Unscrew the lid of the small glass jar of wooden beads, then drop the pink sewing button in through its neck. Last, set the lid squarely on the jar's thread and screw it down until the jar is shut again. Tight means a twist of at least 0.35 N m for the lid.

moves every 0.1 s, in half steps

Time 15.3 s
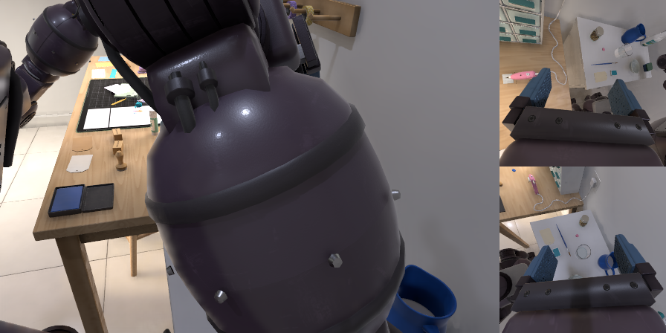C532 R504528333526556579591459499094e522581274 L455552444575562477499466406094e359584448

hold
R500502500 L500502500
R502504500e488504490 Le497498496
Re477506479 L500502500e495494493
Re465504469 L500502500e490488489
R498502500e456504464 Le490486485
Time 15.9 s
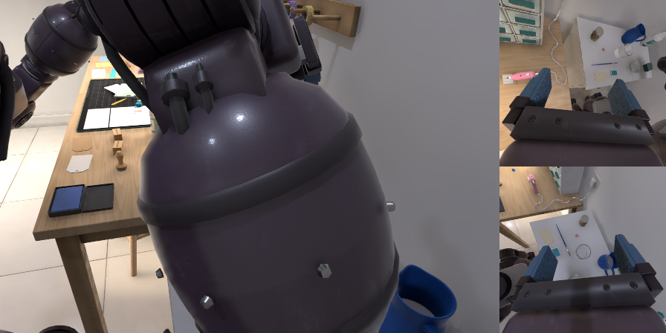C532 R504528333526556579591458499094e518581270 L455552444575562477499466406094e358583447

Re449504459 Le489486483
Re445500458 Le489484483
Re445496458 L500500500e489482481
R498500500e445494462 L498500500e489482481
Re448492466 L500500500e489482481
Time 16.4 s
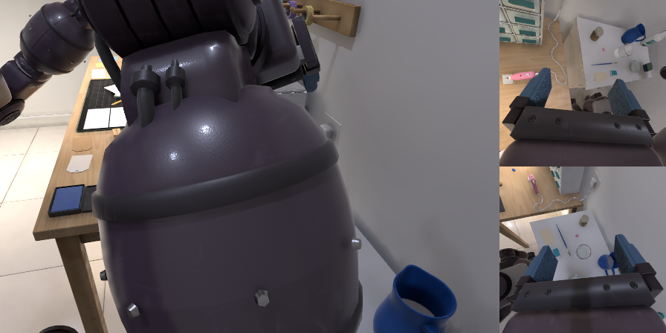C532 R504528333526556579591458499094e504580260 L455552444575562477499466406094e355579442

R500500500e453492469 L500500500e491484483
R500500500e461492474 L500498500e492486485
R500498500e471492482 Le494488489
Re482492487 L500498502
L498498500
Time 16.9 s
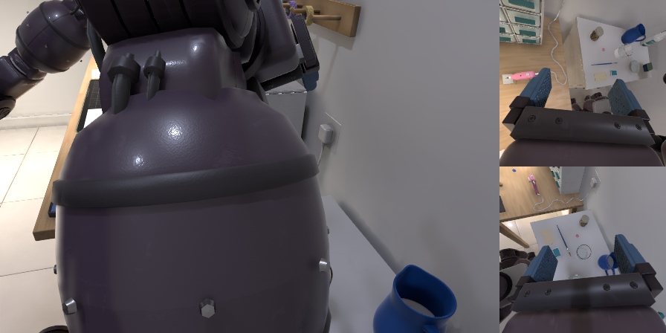C532 R504528333526556579591459499094e495578254 L455552444575562477499466406094e353575439

hold
L500498500
hold
L500498500
hold
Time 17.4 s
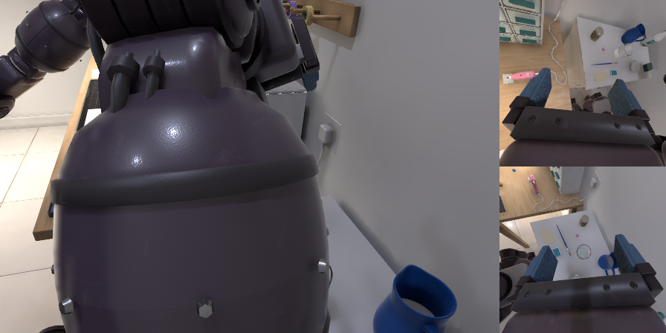C532 R504528333526556579591459499094e495578254 L455552444575562477499466406094e353575439

R500502500502500502500 L504500497502502500500
R500510500506500501500 L511504494508506501500
R500526502512500502500 L526508486518514501500
R503544504519500503500 L543512475529524504500
R503562506523498506500 L561518464541534504500
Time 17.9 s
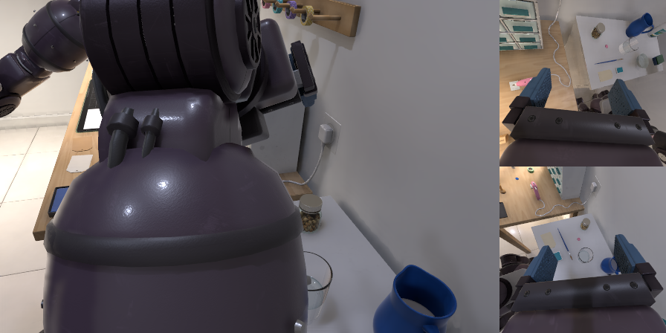C532 R504533333525550583592460496094e488585251 L460554441572566477490478403094e357573442

R505574505528498510500e388582471 L574524456550544506500
R503580506532496511500e373580475 L584526452554552508500
R503582506532496513500 L586526452554556510500
R505584505532496513500 L587528450552560510500e610456541
R505584503533494515500 L587526450548562511500e618464528
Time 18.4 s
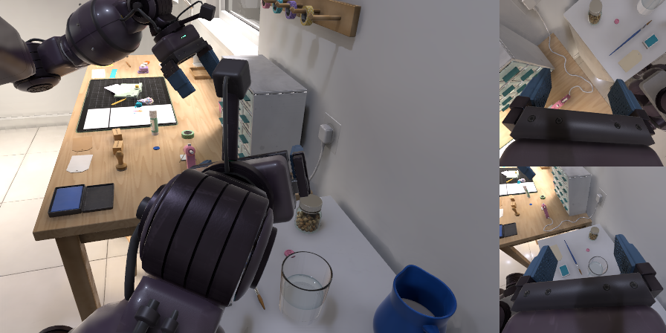C532 R505552335519530593595471490094e457603244 L479560431558579481451516414094e380561455

R505584503533492515500 L587526450546562511500e624470515
R505582503531492515500 L587526450544564511500e626474504
R505582503529492518500 L587530450540568512500e626480492
R503580504529490518500 L587532450539570514500e625482482
R503574504527490516500 L585534450535570515500e623484471
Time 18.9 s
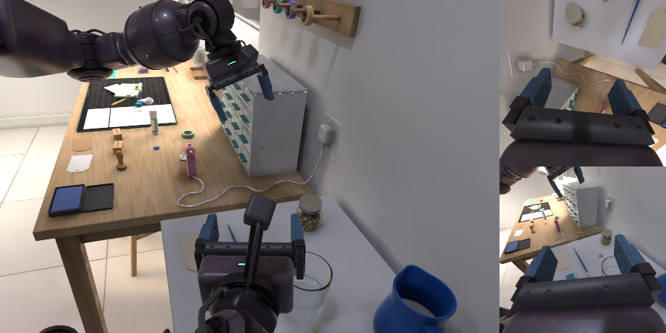C532 R506577336508502600599489492094e437609242 L504569416537592487409533475094e412555455

R503568504525490514500 L583538450533572515500e618486463
R502552502518492513500 L580544453529572518500e611486456
R502534502511494508500 L578550453527574518500e603488449
R502516500507498503500 L574556456523574519500
R500508500 L568564459519574519500
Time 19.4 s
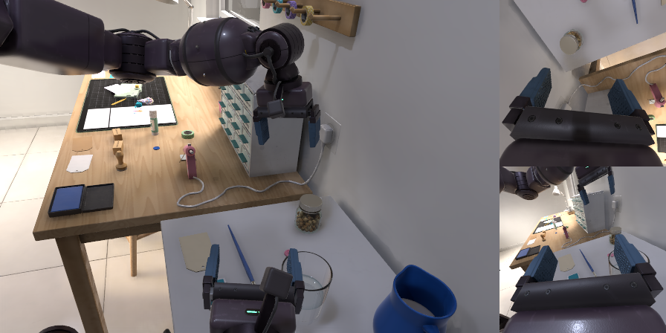C532 R507589336503487599600500497094e432610246 L525581404515599495412516545094e441551443

L559564464515568518500
L550556470511558517500
L537542476506544513500
L526526484503528508500
L513514492503516504500
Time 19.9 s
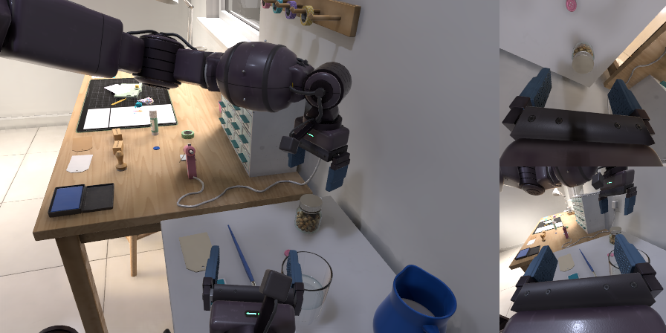C532 R507589336503487599600500497094e432610246 L537594397500600500441500581094e457549430

hold
L502500500
hold
hold
L500510502500500500474
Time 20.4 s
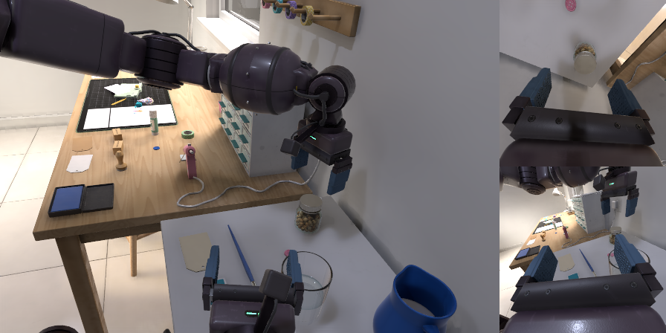C532 R507589336503487599600500497094e432610246 L538595397500600500444499583094e458549429

L499522504
L499540506
L499554506e493528491
L499560504e492532487
L498554502
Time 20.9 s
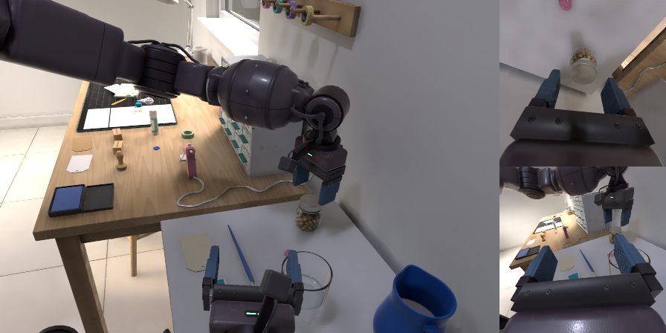C532 R506589337503488599600500497094e432610246 L538606398499600500444499583068e457554427

L500538502
L500528500
hold
L500504500
hold
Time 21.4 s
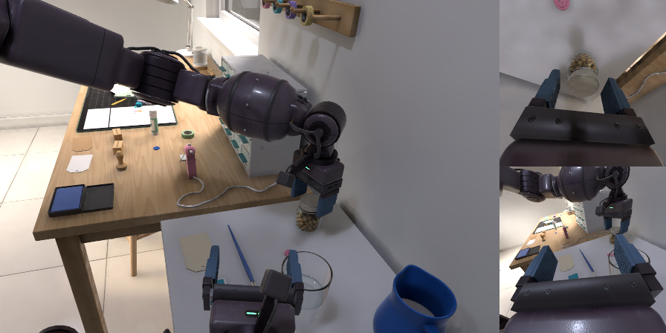C532 R506589336503487599600500497094e432610246 L538612398500600500444499583068e456556426

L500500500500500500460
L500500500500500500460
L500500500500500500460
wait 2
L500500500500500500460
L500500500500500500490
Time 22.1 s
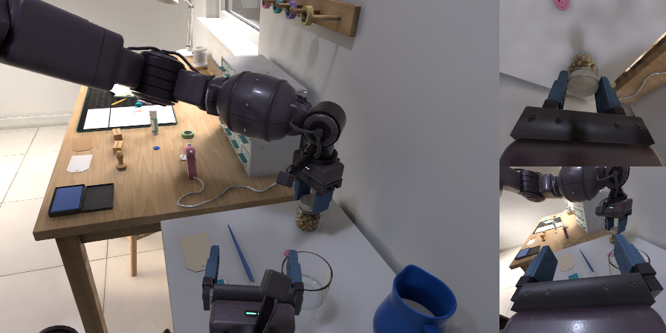C532 R506589337503487599600500497094e432610246 L538612398500600500444499583046e456556426

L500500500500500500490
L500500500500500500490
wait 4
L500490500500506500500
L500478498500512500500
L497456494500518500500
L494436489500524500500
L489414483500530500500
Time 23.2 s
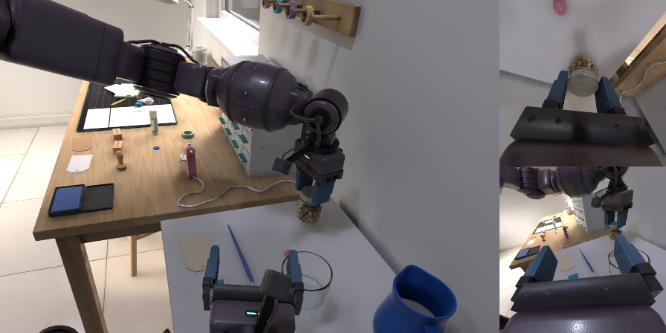C532 R507589337503487599600500497094e432610246 L537606397500600500452500588047e456552428

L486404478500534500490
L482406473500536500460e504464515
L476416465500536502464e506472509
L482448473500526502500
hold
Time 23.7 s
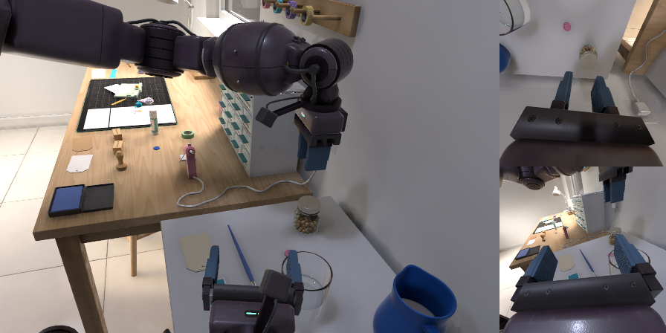C532 R506589336503487599600500497094e432610246 L533583390500600501482499598033e457543432

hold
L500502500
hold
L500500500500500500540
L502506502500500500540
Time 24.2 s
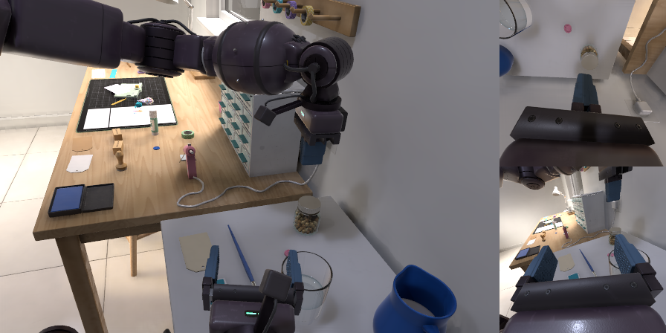C532 R506589336503487599600500497094e432610246 L532582390500600500484500599000e457543432

L503512504500500500540
L503524506498500500540
L506534509498500500540
L508548515500500500540
L509558517500500500537
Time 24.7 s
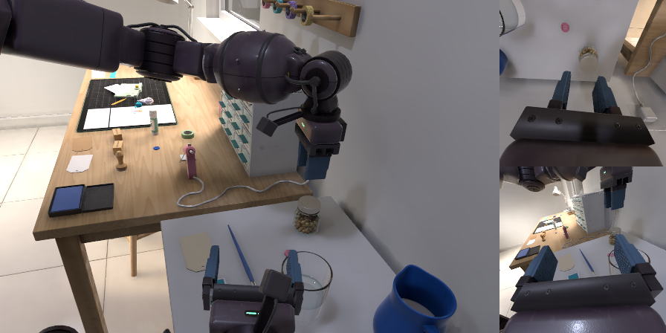C532 R506589337503487599600500497094e432610246 L533588391500600500484500599038e457546432

L509566519
L511568520
L511564517
L508556511
L505544507
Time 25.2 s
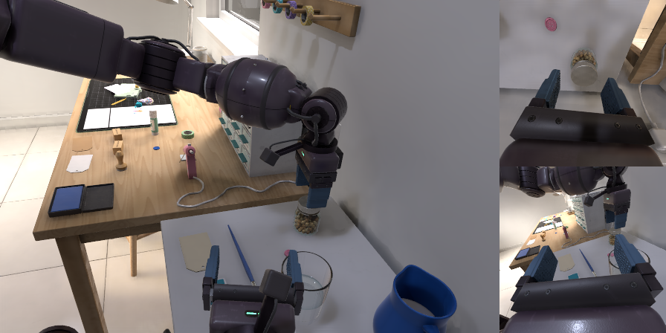C532 R507589337503487599600500497094e432610246 L536605396499600499484500599068e456552429

L501534504e496520490
L500524500
L500516498
L500508500
hold
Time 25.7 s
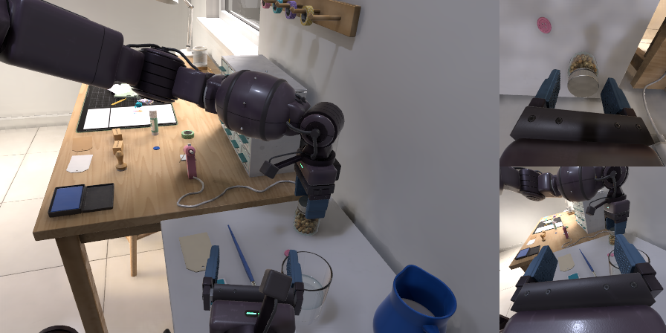C532 R507589336503487599600500497094e432610246 L536612396500600500484500599068e456555427

hold
L500500500500500498460
L500500500500500500460
L500500502500500500460
hold
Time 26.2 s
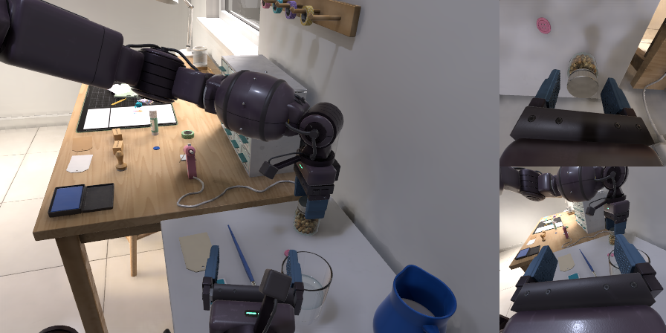C532 R506589337503487599600500497094e432610246 L536612397500600500484500599065e456555427

L500500500500500500460
L500500500500500500460
L500500500500500500490
L500500500500500500490
L500500500500500500490
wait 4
L500488500500504500500
L500474498502508500500
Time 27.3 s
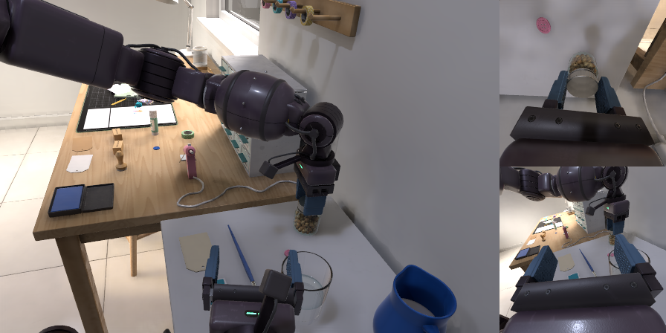C532 R507589337503487599600500497094e432610246 L536612397500600500485500599046e456555427

L497452494502512500500
L492432487500516500500
L489412481500520500500
L484398478500522500500
L478400463500524502500e506464513
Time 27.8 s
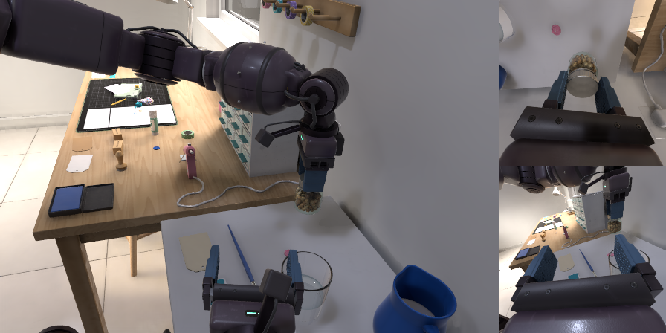C532 R507589337503487599600500497094e432610246 L534593393501600500500500600046e456546432

L470408450500526502500e507472507
L459432432500528502500
L450452417500528500500e510476498
L443480408500528500500e513478494
L442496404498526500500e516492485
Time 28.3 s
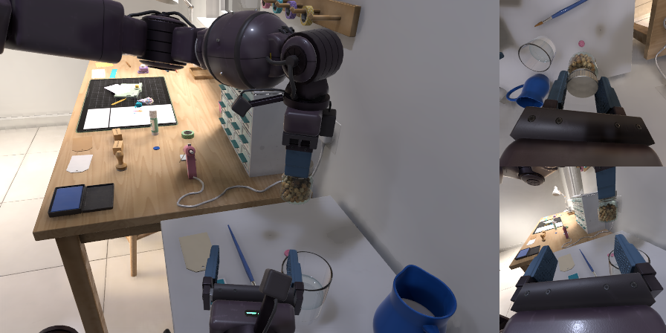C532 R507589337503487599600500497094e432610246 L524577377501600501522499597046e459539432

L440510404498524502500
L443510406500522502500
L450510415500520500500
L459508430498516500500
L470506452498512500500
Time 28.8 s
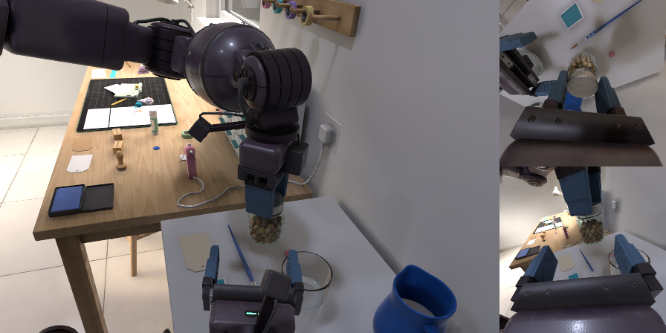C532 R506589336503487599600500497094e432610246 L509579352500600500543500590046e464542425

L481502471500508500500
L492502485
hold
hold
L500498502
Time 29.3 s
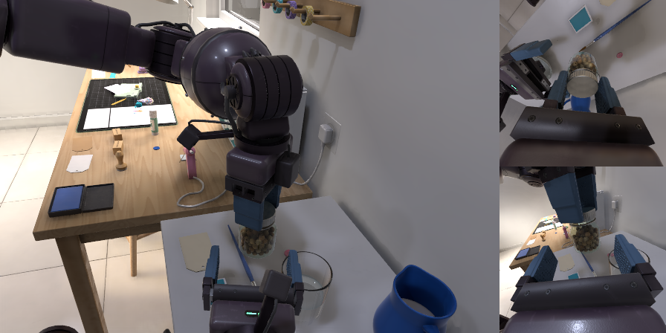C532 R507589336503487599600500497094e432610246 L507579348500600500546500589046e465543423

hold
hold
L500500500
L499500496500504500500
L498500486500510500500
L498498472500518500500
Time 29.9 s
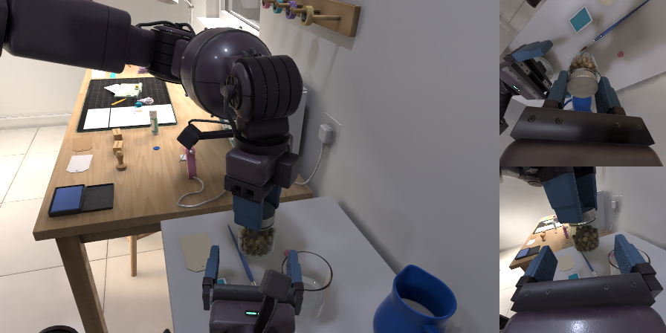C532 R506589337503487599600500497094e432610246 L507579347500600500548500588046e466543422

L496496460500526500500e523476476
L495496452500532500500e528468471
L492496449500536500500
L493498455500532500500
L497498468500522500500
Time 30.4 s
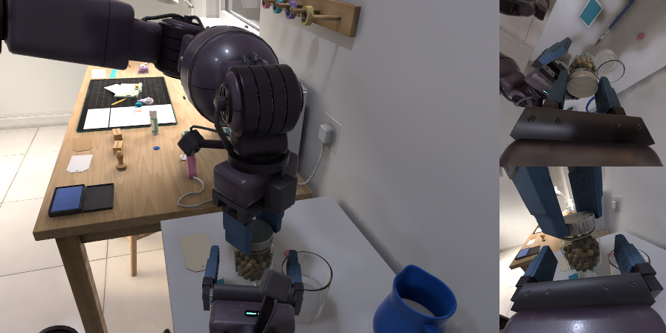C532 R507589337503487599600500497094e432610246 L505579335500600500571500571046e472538415

L497498482500512500500
L499498492500506500500
hold
hold
R500500500500500500460
R500500500500500500460
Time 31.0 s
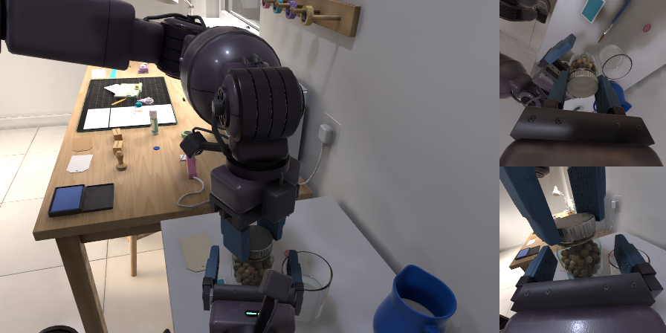C532 R507589336503487599600500497094e432610246 L505579333500600500575500566046e473538413

R500500500500500500460
hold
R500500500500500500460
R500500500500500500460
R500500500500500500460
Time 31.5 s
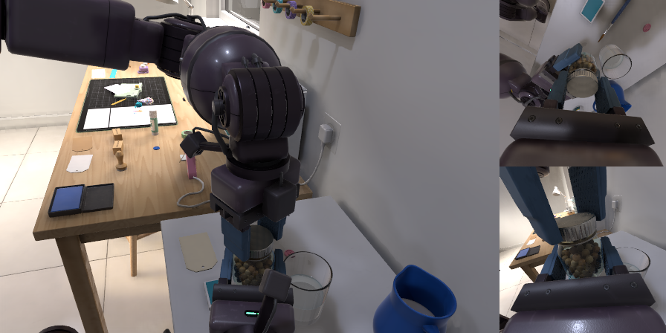C532 R506589337503487599600500497055e432610246 L505579333500600500575500566046e473538413

R500500500500500500490
R500500500500500500490
R500500500500500500490
L498500500500488500500
L498500500500466500500
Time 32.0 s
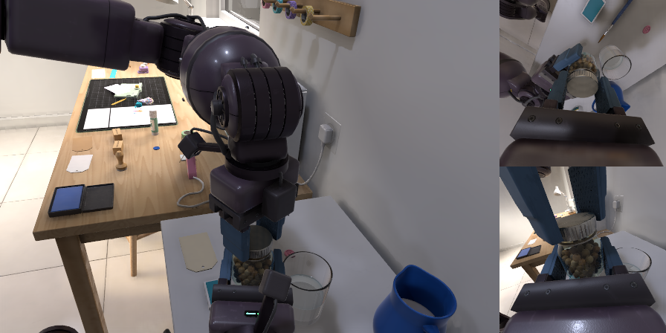C532 R506589336501487599600499499055e432610246 L505579333500600500572500570046e473538413

L500500498498436500500
L500500498498412500500
L500498498498398500500
L500498498498394500500e494530491
L500498498498396502500
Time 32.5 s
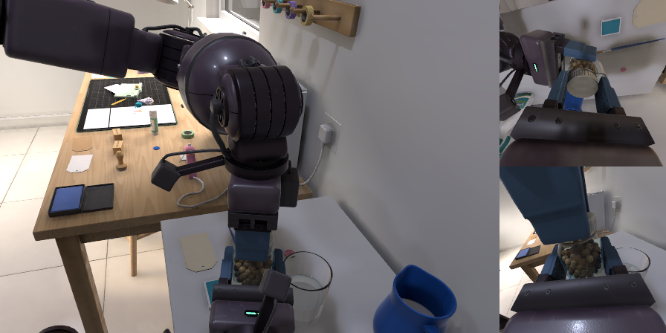C532 R506589336503487599600499497055e432610246 L505578332501600500507500600046e472543412

L500500498498398502500
L500498498498398500500
L500498498498398500500e500500498
L500498498498398500500e504484501
L502498498498398500500e507480503
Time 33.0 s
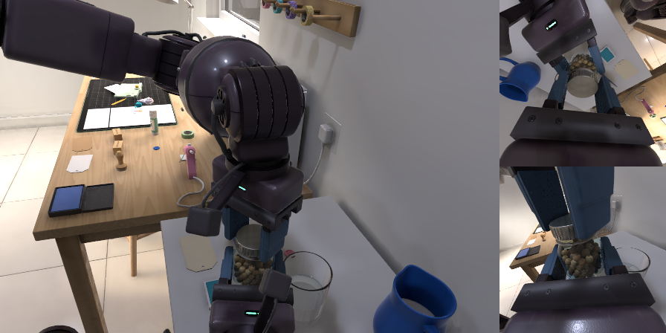C532 R506589336503488599600500497055e432610246 L505578332501600500424500565046e471545411

L500498498498396500500
L502498498498396500500e502492500
L502498498498398500500e502490502
L502496498498398500500
L500498500498398500500e500498502
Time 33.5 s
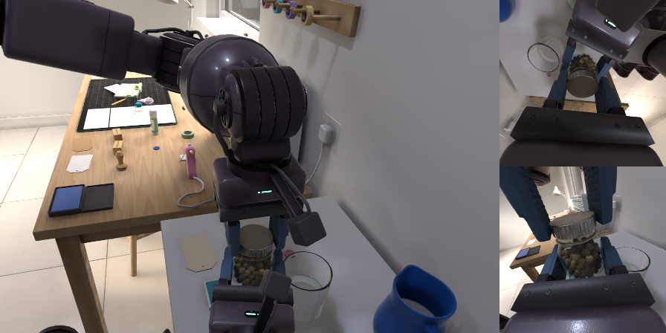C532 R506589336503487599600500497055e432610246 L506578332500600501405500468046e472544410

L502498500498398500500e503492504
L500496500498398498500
L500496500498398498500e500498502
L502496500498396500500e501492504
L502496502498396500500
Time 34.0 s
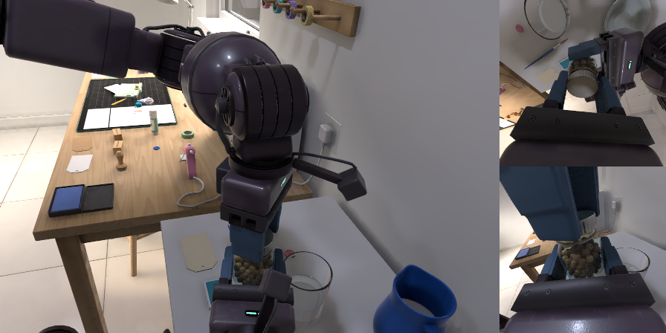C532 R506589336503487599600500497055e432610246 L506578332500600501470500405046e472542411

L500498500498398498500
L500498502498398498500e498502502
L500496502498398500500e501492504
L500496500498398500500
R500502500 L498498500500406498500e498504500
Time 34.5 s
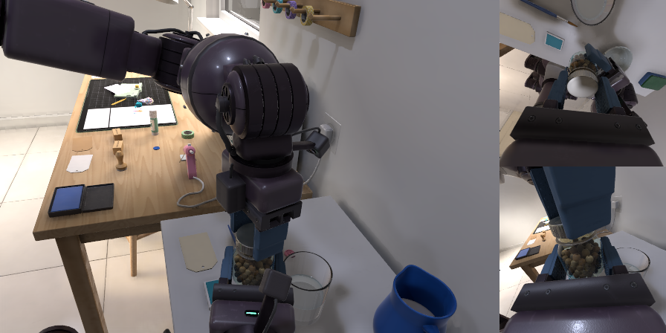C532 R506589336503487599600499497055e432610246 L506578332500600500558500418046e471544411

L498498500500424498500e503488506
L500494500498450500500
L500492500
L500494502
hold
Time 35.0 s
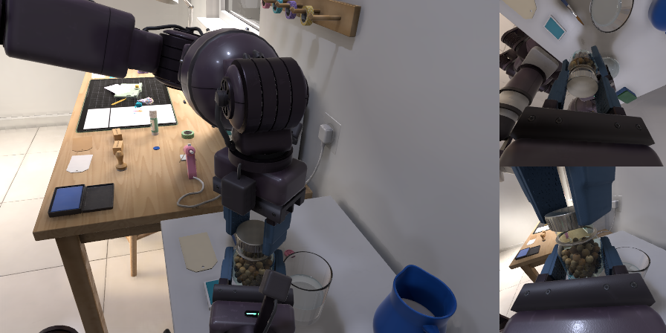C532 R506589336503487599600500497055e432610246 L506576333500600500579500439046e472543411

hold
hold
L500490500500502500500e504482501
L500480502500506500500e507466507
L503474520502514500500e503452522
L505476542502520500500e492460538
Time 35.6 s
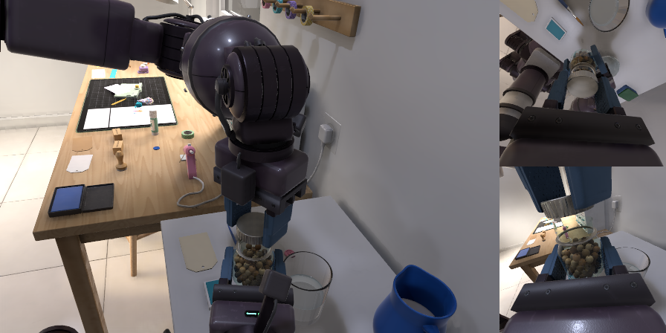C532 R506589336503487599600499497055e432610246 L506573334500600500576500435046e473537413

L511482571500522500500e476472556
L513492593500522502500
L516498605500522502500
L516500605500524500500
L516504605500524500500
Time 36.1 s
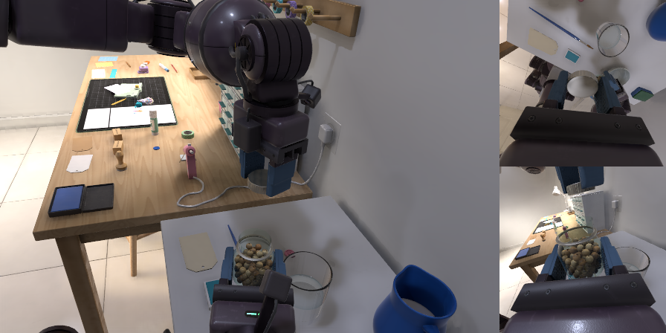C532 R507589336503487599600500497055e432610246 L510570357500600500561500421046e463531430

L516512603500526500500
L517528598502528500500
L514546591502528500500
L512566577500528500500
L510582563500530500500
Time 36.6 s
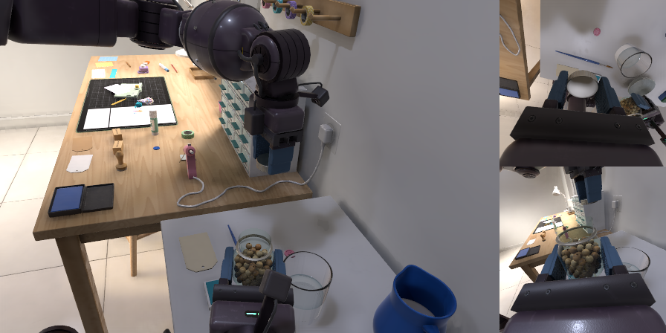C532 R506589336503487599600499497055e432610246 L513580382499600500539500408046e451532442

L507594545500528500500
L507598529500526500500
L505604521500524498500
L505604517502524498500
L503600518500522500500
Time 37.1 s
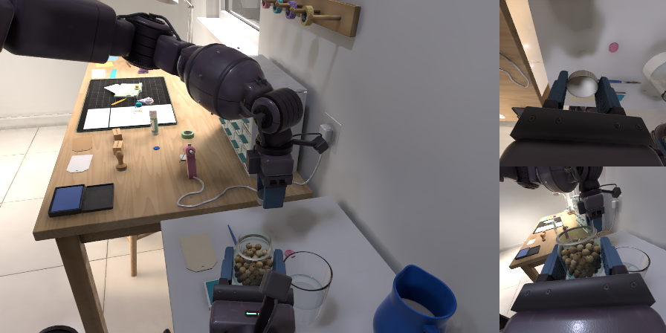C532 R506589337503488599600500497055e432610246 L515606391500600500516500401046e447543442

L502594514500520500500
L502578512500516498500
L499560508500512498500
L501540506
L500526500500502500518
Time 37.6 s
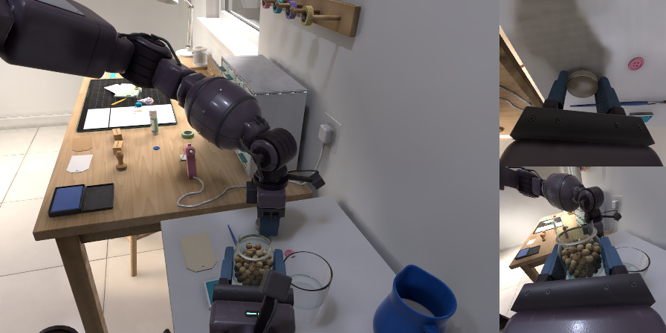C532 R506589336503487599600499497055e432610246 L515625394500600500503500400046e446551439

L500514500
L500504500
hold
hold
hold
hold
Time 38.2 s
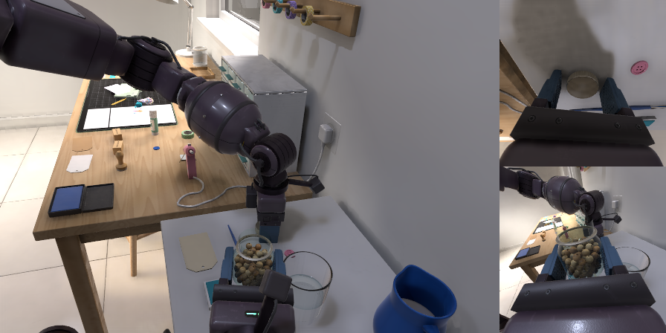C532 R506589336503487599600499497055e432610246 L515627394500600500503500400064e446552438

hold
L500490500501500496500
L502480500500500490500
L506466497501500480500
L509458493500500472500
L519466481501500467500
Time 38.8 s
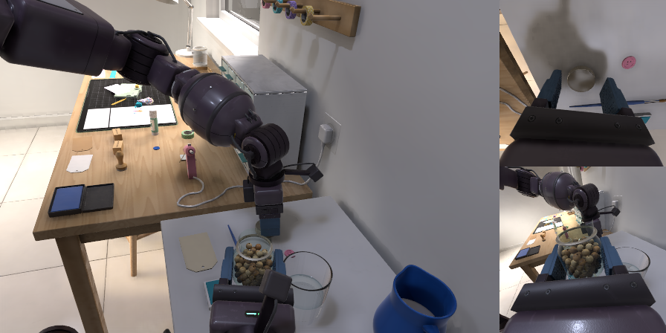C532 R507589336503487599600499497055e432610246 L516621393513599500503500400064e443550442

L527480467501500465478
L534492456500500464500
L536494456500500464500
L533496454500500464500
L533498454500500464500e505528479
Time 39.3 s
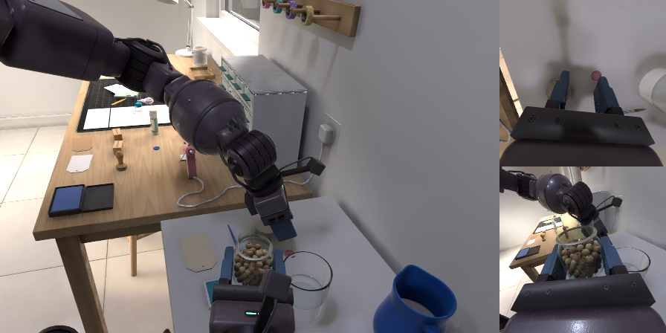C532 R506589337503487599600499497055e432610246 L525617383544590501503500400042e443555440

L529504463500500464500
L522510472501500465500
L512516486500498472500
L505518495501500478500
L502512500
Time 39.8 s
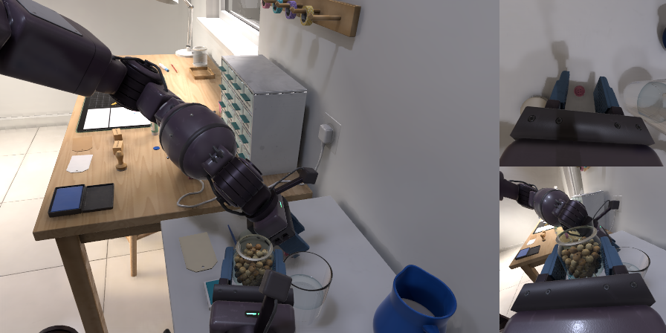C532 R507589336503487599600500497055e432610246 L530620377567574502503500400042e440564436

hold
hold
hold
L498510500500508502497
L498518500501514506500
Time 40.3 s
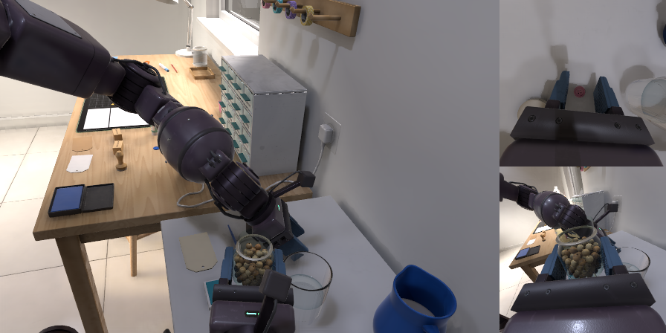C532 R506589336503487599600499497055e432610246 L530622377567574500499500400041e440564436

L498520502499512506500
L500518500499508504500
L498512500
hold
L500504500500500500500
L500504500500500500497
hold
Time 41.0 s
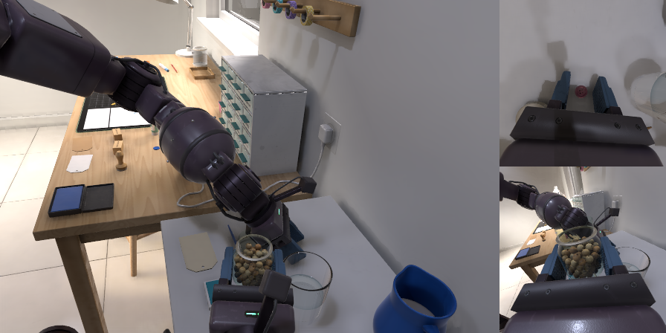C532 R506589336503487599600499497055e432610246 L529625377566575496494500400039e440563436

hold
L500504498498500500497
hold
L500504498500500500497
hold
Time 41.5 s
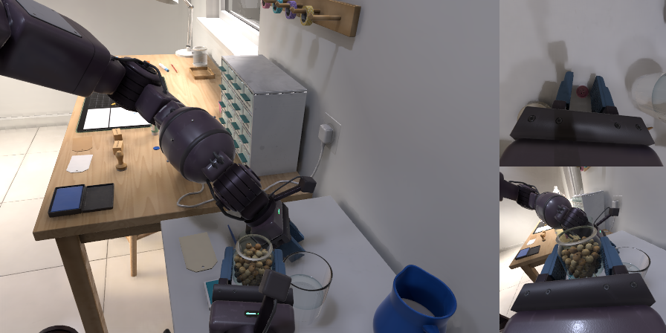C532 R506589337503487599600499497055e432610246 L529625377566575497494501400030e440563436

L499504496498500500497
hold
L500504500500500500497
hold
L500504498498500502497
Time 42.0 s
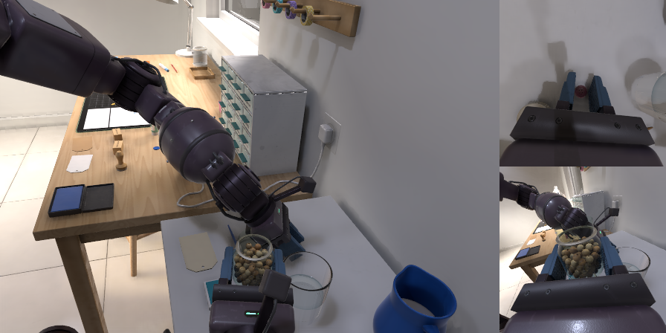C532 R506589337503487599600499497055e432610246 L529625377566575497494501400025e440564436

hold
L500504498500500500497
hold
L502504498500500500497
hold
